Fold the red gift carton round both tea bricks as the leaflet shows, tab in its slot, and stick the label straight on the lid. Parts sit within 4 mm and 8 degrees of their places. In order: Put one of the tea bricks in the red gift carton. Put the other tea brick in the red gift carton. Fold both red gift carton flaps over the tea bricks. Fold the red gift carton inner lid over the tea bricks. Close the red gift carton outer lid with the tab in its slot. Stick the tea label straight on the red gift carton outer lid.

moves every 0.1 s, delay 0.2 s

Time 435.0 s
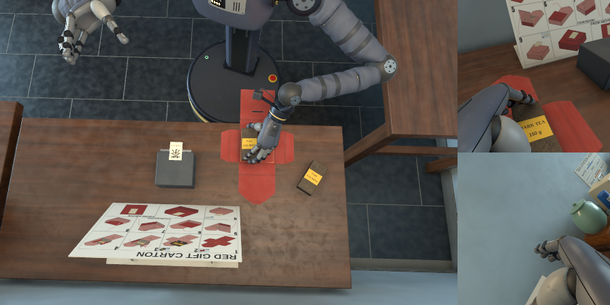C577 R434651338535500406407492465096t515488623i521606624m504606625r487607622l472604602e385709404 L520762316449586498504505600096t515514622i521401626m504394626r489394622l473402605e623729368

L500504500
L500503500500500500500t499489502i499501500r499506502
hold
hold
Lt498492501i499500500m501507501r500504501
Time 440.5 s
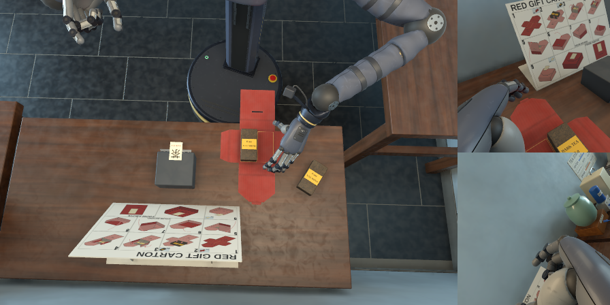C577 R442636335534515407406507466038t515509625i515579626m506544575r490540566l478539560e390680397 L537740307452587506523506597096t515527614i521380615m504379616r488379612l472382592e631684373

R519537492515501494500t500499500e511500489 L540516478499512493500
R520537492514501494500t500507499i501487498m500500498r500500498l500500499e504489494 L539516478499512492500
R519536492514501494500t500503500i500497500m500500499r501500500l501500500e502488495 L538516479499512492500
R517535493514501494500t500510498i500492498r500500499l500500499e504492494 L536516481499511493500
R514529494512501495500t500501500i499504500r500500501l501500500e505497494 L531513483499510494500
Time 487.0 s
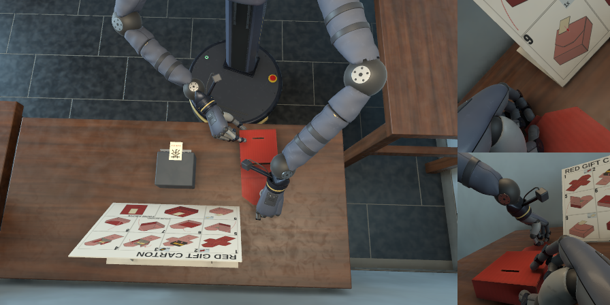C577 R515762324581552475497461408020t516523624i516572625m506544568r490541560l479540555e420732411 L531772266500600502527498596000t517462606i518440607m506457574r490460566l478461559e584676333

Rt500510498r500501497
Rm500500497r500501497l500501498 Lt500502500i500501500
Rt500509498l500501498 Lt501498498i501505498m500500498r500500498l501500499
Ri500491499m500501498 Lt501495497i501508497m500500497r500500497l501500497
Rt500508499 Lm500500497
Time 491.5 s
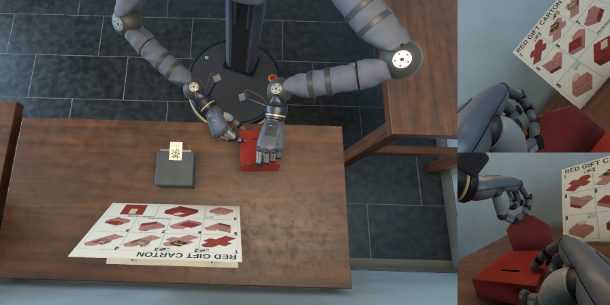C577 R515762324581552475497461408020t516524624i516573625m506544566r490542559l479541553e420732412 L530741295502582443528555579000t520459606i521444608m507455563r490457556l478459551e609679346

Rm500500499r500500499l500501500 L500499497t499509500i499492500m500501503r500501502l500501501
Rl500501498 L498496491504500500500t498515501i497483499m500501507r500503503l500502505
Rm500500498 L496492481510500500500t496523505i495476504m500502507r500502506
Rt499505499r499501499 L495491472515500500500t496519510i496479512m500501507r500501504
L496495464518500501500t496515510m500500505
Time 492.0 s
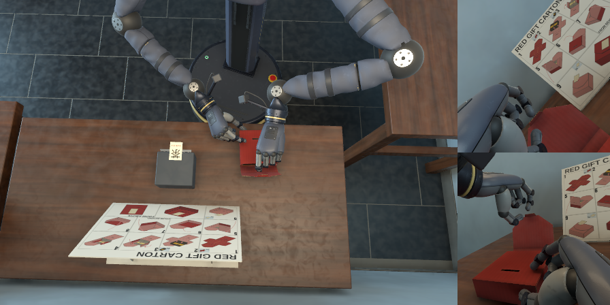C577 R515762324581553475497461408019t516524624i516573625m506543567r490541560l478541554e420732412 L529740292502584446529551581015t518472607i519430608m507456567r490459558l478460553e609677346

Ri499494499 L498502459519500501500i499497506r500500502l501500502e486483489
L498509455519501501500r500500502e479484485
L497516455518500501500t499502502r500500502e473488483
L497522458517500501500t501502501r500500502l500500502
L498526467516500501500m500500501r500500502
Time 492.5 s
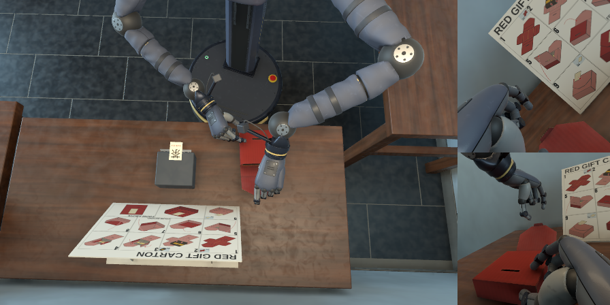C577 R515762324581553475497461408019t516524624i516573625m506544567r490542559l478541554e420732411 L528741272501597477529522593041t514491618i515414620m507456574r490460563l479461557e603669341

L499529479515500501500r500500502l500500502
L499524489511500500500
L499513496r500500501
L500504499
hold
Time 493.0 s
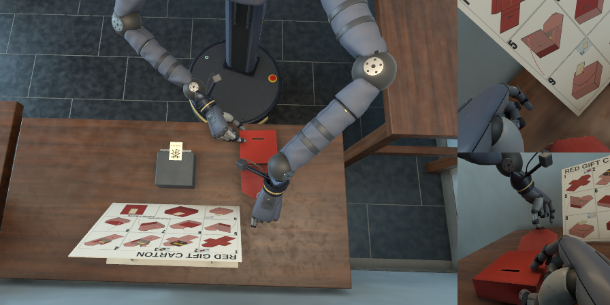C577 R515762324581553475497461408019t516524624i516573625m506544567r490542559l478541554e420732411 L526754261500600502529498596043t515493619i515414620m507456574r490460566l478461560e587670333

R500504499
hold
L500500500
L499495499
L498490497499500500500
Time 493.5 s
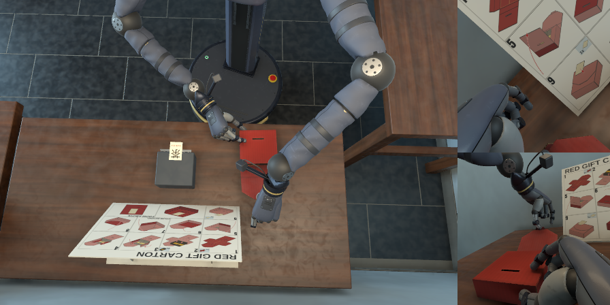C577 R515762324581552475497461408019t516524624i516573625m506544567r490542559l478541554e420732411 L526754261500600501529499596043t515493619i515414620m507456574r490460566l478461560e586670333

L499489494498500500500
L500492491497500500500
L501500486
L500509485
L499516488501500500500
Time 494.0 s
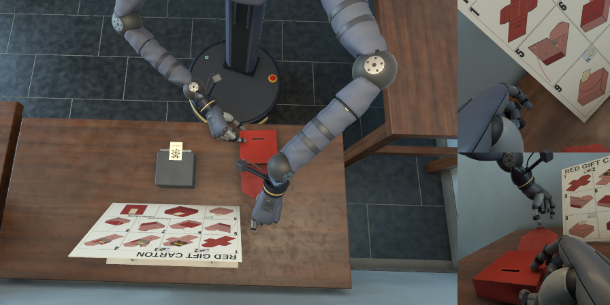C577 R515762324581552475497461408019t516524624i516573625m506544567r490542559l478541554e420732411 L526750259500600499529501596043t515493619i515414620m507456574r490460566l478461560e587669333

L500519493502500500500
L500516498502500501500e492506498
L501511500502500500500
L500505500501500500500
hold
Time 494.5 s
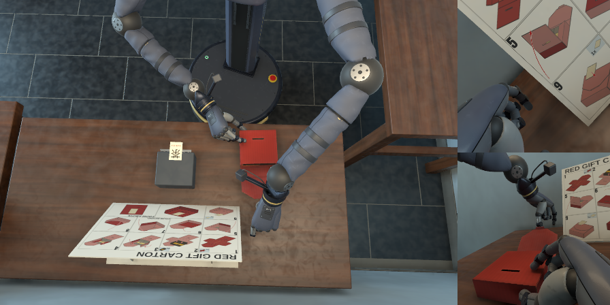C577 R515762324581553475497461408019t516524624i516573625m506544567r490542559l478541554e420732411 L526757254500600501529499596043t515493619i515414620m507456574r490460566l478461560e581674332

hold
hold
L500505498
L500510497t501500500
L500513498
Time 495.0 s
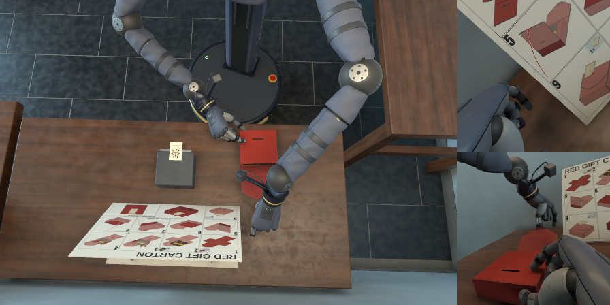C577 R515762324581552475497461408019t516524624i516573625m506544567r490542559l478541554e420732411 L526758255500600501529499596043t515493619i515414620m507456574r490460566l478461560e581674332

L500512501
L500507504501500500500
L500502508502500500500
L499494512503500500500
L499488516503500500500t501503500
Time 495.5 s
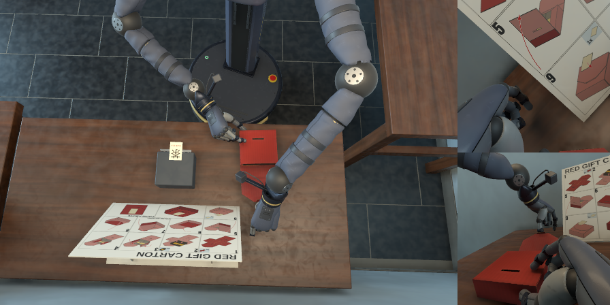C577 R515762324581552475497461408019t516524624i516573625m506544567r490542559l478541554e420732411 L526762255500600502529498596042t515492619i515414620m507456574r490460566l478461560e579677332

L499486521503499500500t502505500
L499488526504499500500t503507500
L499494530503500500500t504508500e518488506
L499499531502500500500t504508500e517491506
L498506533505500500500e513497505
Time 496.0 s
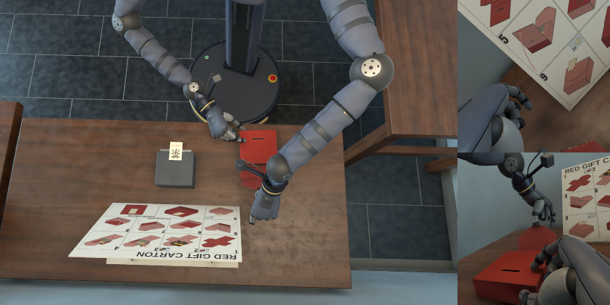C577 R515762324581552475497461408019t516524624i516573625m506544567r490542559l478541554e420732411 L526755265500600508528492596041t514491619i515414620m507456574r490460566l478461560e586671333

L496505530508500501500t500499500e508498503
L497507528512500501500t499497500e503498501
L498508525515500500500t498497500
L499507518515500500500t499498500
L499506512514500500500t499499500
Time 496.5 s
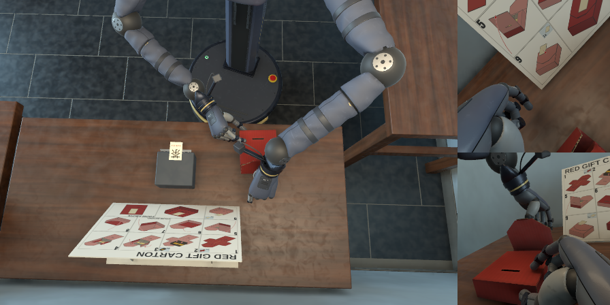C577 R515762324581553475497461408019t516524624i516573625m506544567r490542559l478541554e420732411 L524757282499597522529479593044t516494619i515414620m507456574r490460566l478461560e591668335

L500506508514500500500
L500506507514500501500
L500506505513500501500
L500506504512500500500t500501500
L500507504512500500500
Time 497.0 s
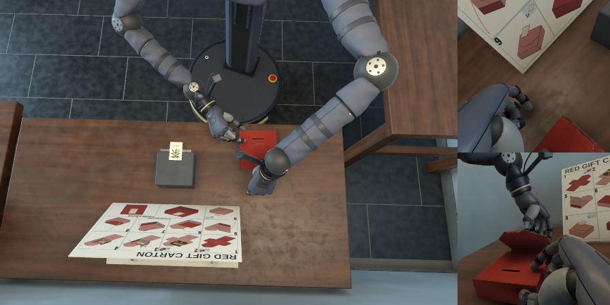C577 R515762324581552475497461408019t516524624i516573625m506544567r490542559l478541554e420732411 L524759289499588547529455585042t515492619i515414620m507456574r490460566l478461560e589671334

L500507504511500500500t500501500
L500506506507500500500
L500504508
L500501511497500500500
L500499512492500500500t500501501e515487504
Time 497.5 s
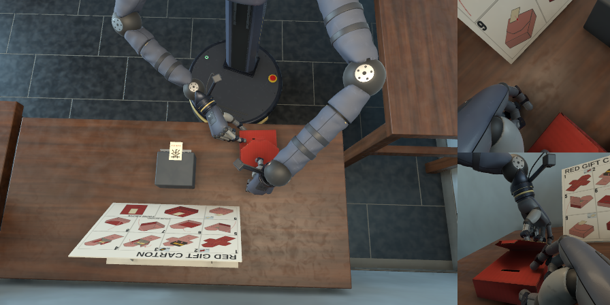C577 R515762324581552475497461408019t516524624i516573625m506544567r490542559l478541554e420732411 L524762293499579562529441576043t515493619i515414620m507456574r490460566l478461560e584676333

L500497512489500500500
L500496513488500500500
L500497512487500500500t501500500
L499498511487500500500
L499499510489500500500
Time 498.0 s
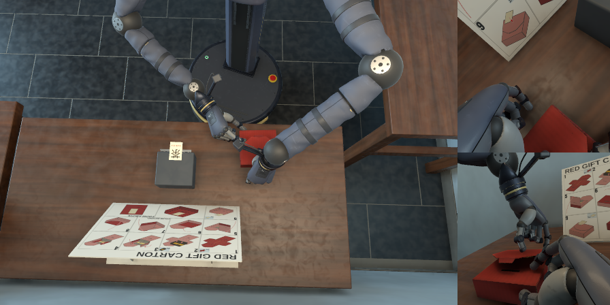C577 R515762324581552475497461408019t516524624i516573625m506544567r490542559l478541554e420732412 L524761299499588547529455584044t515494619i515414620m507456574r490460566l478461560e591671335

L499499508491500500500
L500500504495500500500
hold
hold
L500502498t500500499
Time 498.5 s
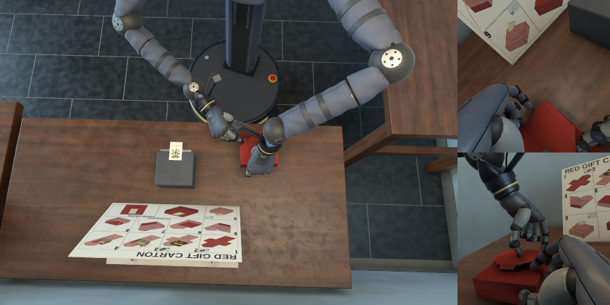C577 R515762324581552475497461408019t516524624i516573625m506544567r490542559l478541554e420732412 L524760303499594533529469591043t515493619i515414620m507456574r490460566l478461560e596668337

L500502496499500500500
L500503495
L500503495499500500500t500499500
hold
hold
